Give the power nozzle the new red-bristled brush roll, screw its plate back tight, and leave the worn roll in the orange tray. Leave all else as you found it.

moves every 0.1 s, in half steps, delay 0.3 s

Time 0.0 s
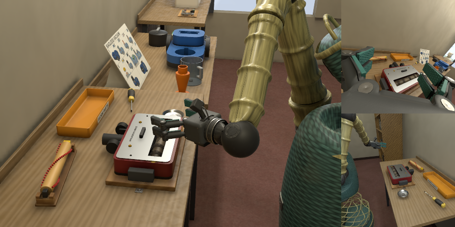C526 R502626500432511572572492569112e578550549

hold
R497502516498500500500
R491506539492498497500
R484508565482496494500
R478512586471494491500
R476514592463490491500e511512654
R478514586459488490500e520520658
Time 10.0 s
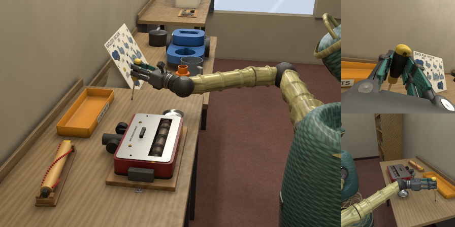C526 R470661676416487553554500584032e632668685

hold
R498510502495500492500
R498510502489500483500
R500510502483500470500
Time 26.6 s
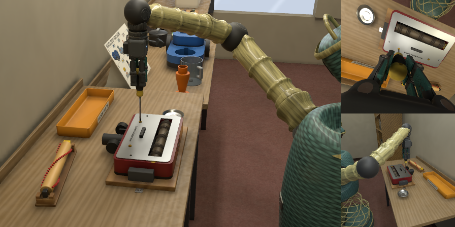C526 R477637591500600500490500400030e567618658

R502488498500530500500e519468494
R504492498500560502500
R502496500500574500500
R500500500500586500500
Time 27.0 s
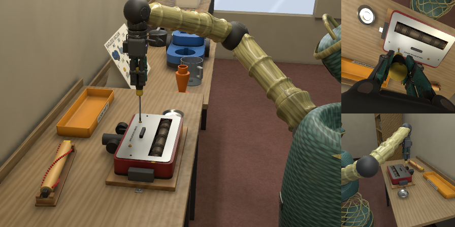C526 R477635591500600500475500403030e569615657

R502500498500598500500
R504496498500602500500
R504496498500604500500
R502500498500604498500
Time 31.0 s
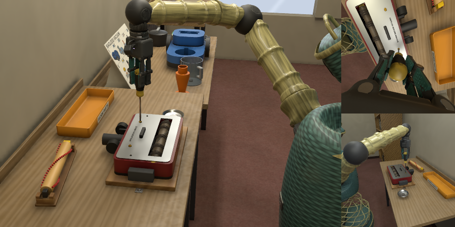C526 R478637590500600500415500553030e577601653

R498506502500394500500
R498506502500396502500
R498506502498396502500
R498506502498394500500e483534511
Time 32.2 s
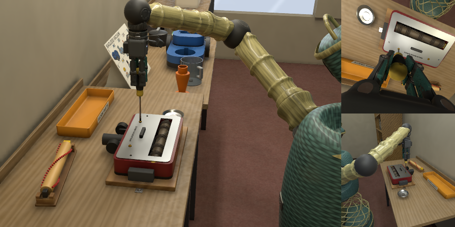C526 R477637591500600500490501400030e569615657

R500488500500504500500e508482495
R500488500500530500500e519468492
R502492498500560502500e519470494
R502498500500576500500
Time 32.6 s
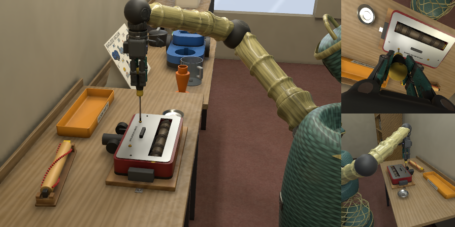C526 R477636591500600500486500401030e570613657

R502498500500586500500
R502498498500596500500
R504498496500602500500
R504498498500604500500
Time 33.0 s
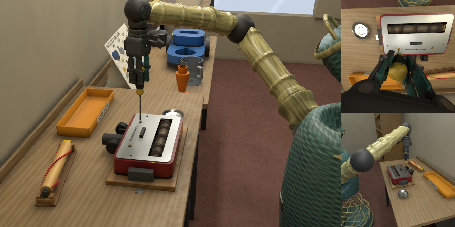C526 R477635591500600500433500426030e573608655

R502498498500606500500
R502498496500606498500
R502498496500608498500
R502498496502608500500
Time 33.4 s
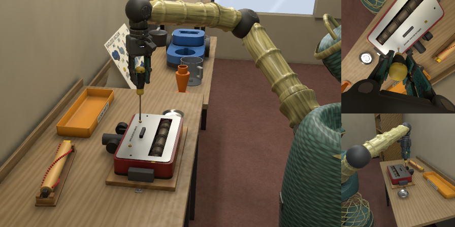C526 R478635591500600500400500496030e577602653

R500498498502604500500
R500498496500596500500
R498498496500592500500e507484491
R500498498500594500500
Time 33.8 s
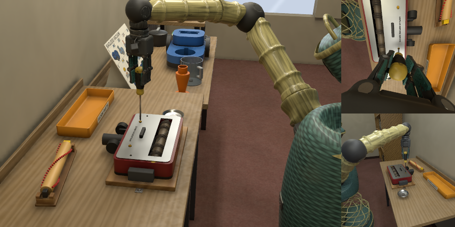C526 R478635590500600500421500561030e580595649

R498500498500602500500e510476483
R498498496502606500500
R498498496502610500500
R498498498500610500500
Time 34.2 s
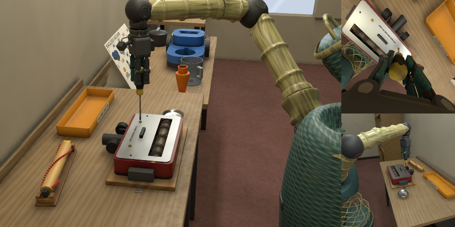C526 R478635590500600500482501598030e582590647

R498500498500612500500
R498498500500614500500
R498498500500614500500
R498500500502612500500
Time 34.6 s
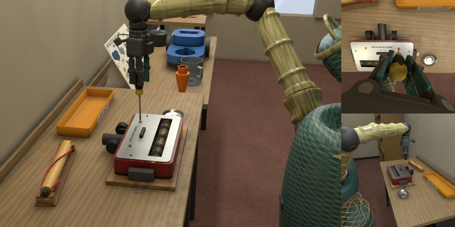C526 R477636590500600500569500573030e586581639

R498502500502612498500
R498506500500584498500
R500510500500538500500e506478472
R500510500500492500500e501496494
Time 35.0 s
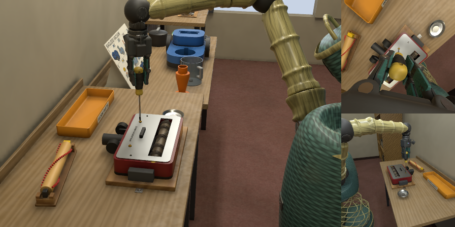C526 R477636590500600500600500498030e590570629

R500506498500458500500
R500506498500428500500
R502506500498406500500
R502506500498394500500
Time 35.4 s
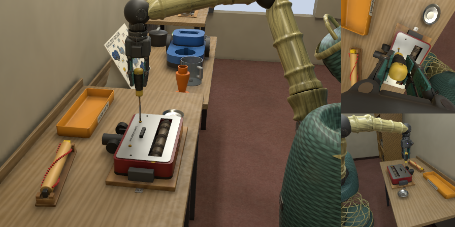C526 R477637590500600501600500504030e590569627

R502506498498390500500
R504506498498388500500
R504506500498390500500
R504506502498390500500
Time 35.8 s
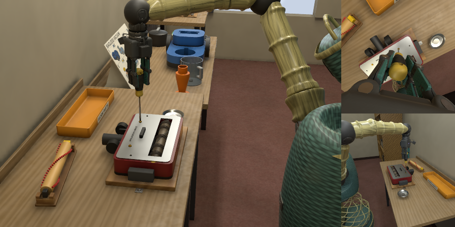C526 R477637589500600501571499571030e587578637

R502506502498388500500
R502506502498388498500
R502506502498390498500
R502506502498390500500
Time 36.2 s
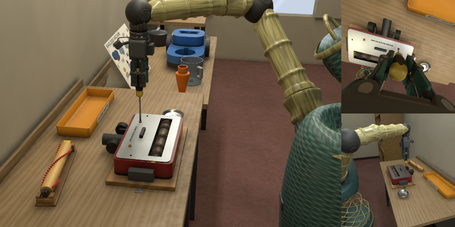C526 R478637589500600500487499599030e584588645

R502506504498390500500
R500506504500388500500
R500506504500390500500
R500506502500390500500
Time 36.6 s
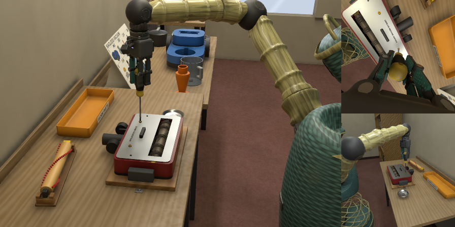C526 R478637590500600500419500558030e580596650

R500506504500390500500
R498506504500390500500
R498506502500392500500
R498506502500394500500
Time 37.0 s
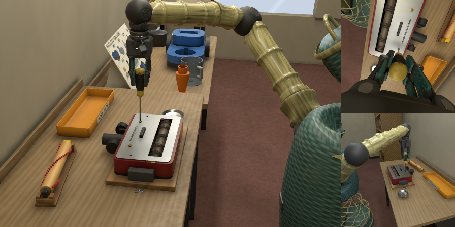C526 R478637590500600500400500491030e577602654

R498506502500394500500
R496506502498396500500
R496506502500394500500
R498506500500410500500
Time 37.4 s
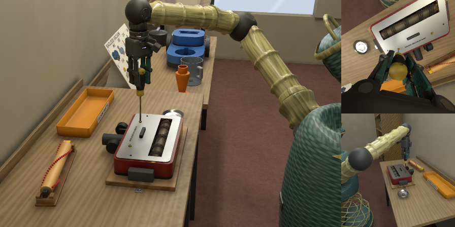C526 R477637591500600500436500423030e573608655

R500506500500450502500
hold
hold
hold
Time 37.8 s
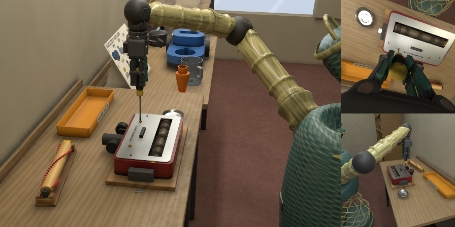C526 R477637591500600500491500400030e571612656

R498496500
R498490500500506500500
R500488500500542500500
R504492500500582500500
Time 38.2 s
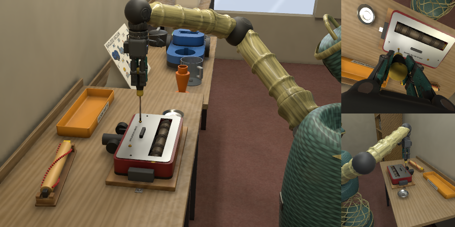C526 R477636591500600500491500400030e571612656

R504496500500600500500
R502498500500604500500
R502500498500602500500
R504498498500604500500e513480493
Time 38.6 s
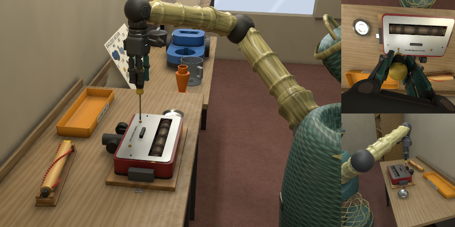C526 R477635591500600500436500424030e573608655

R504498498500604500500
R502500498500602498500
R500498496502604498500
R501498494502606500500
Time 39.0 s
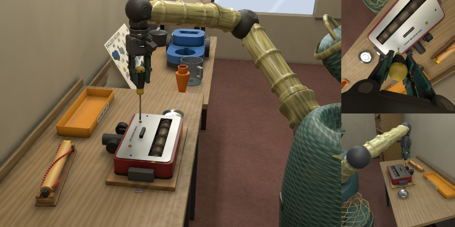C526 R478635591500600500400500491030e576603654

R500498496500608500500
R500498496500608500500
R500498496500608500500
R500498496502608500500
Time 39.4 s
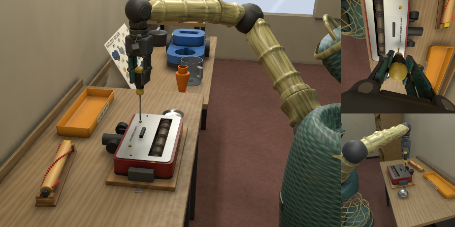C526 R478635590500600500418500557030e580596650

R500498496502610500500
R498498498500608500500
R496498498500608500500e514464473
R498498498500610500500
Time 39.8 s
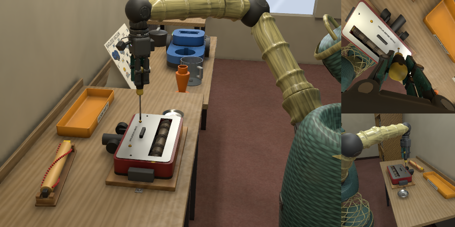C526 R478635590500600500496500600030e583588645

R498500498502614500500
R498498498502614500500
R498498498500612500500
R498500500500612500500
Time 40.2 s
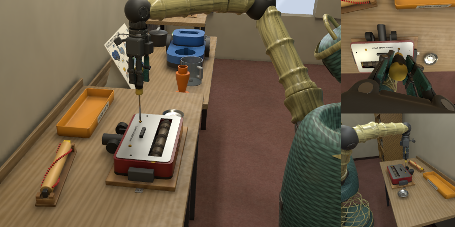C526 R477635590500600500572500569030e587579638

R498502502500610500500
R498506500500576500500e507474468
R500512500e496502502
R500512502500484500500e490520523
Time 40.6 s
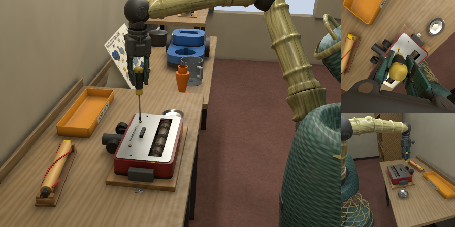C526 R477636590500600500600500496030e591568626

R500512502500452498500e487530533
R500512500500420500500
R502512498500398500500
R502512500500388500500
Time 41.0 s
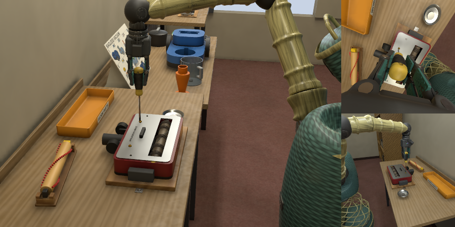C526 R477636590500600500600500506030e590571629

R502512500500384500500
R502512500498384500500
R504508500498384500500
R504508500498386500500
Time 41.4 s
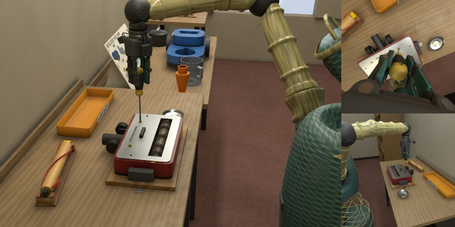C526 R477636589500600501557499582030e586580639

R504508502498388498500
R502508502498388498500
R502508504498388498500
R502508504498390498500
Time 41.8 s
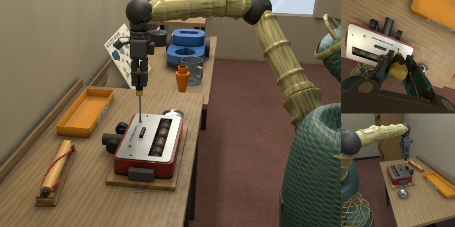C526 R478636589499600501487499599030e583589646

R500508504500390498500
R500508504500388498500
R500508504500390500500
R500508504500390500500
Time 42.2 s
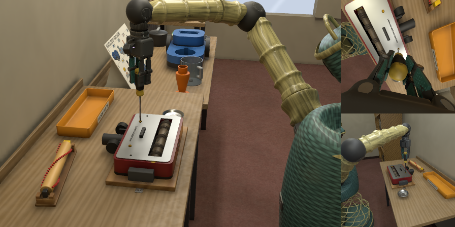C526 R478636590500600500419500558030e579597651

R500508504500390500500
R498508502500392500500
R498508502500392500500
R498508502500394500500
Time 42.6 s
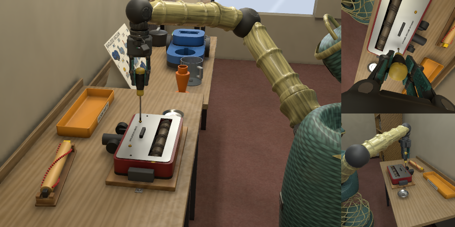C526 R478636591500600500402500482030e576604654

R496508502500394500500
R496508502500394500500
R498508500500396502500
R498508500500430502500
